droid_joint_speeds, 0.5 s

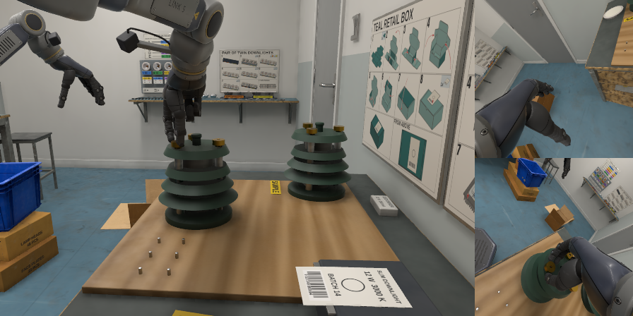R joints 80 66 -101 103 89 -58 -46, 407 -229 192, 0 -1 -100, 43 90 -1, 27, tips 15 26 124, 24 67 126, 6 68 125, -10 40 64, -22 39 59. L joints 17 9 1 118 11 -92 -15, 436 273 224, 0 0 -100, -100 0 0, 96, tips 15 12 123, 21 -106 124, 4 -106 125, -13 -107 122, -28 -104 102. Torso joints 693. Base. Camera 1 -786 321, 69 68 -25, 70 -72 0

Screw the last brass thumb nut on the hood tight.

[-0.46, 0.09, 0.17, -0.50, 0.48, -0.66, -1.21, 0.72, 0.000, 0.000, 0.000, 0.000, 0.000, 0.000, 0.000, 0.000, 0.000, 0.000, 0.000, 0.002, 0.001, 0.000, 0.002, 0.00, 0.00, 0.00, 0.02, 0.00, -0.01, 0.00, 0.00, 0.000, 0.000, 0.000, 0.000, 0.000, 0.000, 0.000, 0.000, 0.000, 0.000, 0.000, 0.000, 0.000, 0.000, 0.000, -0.003, 0.000, 0.000, 0.000]
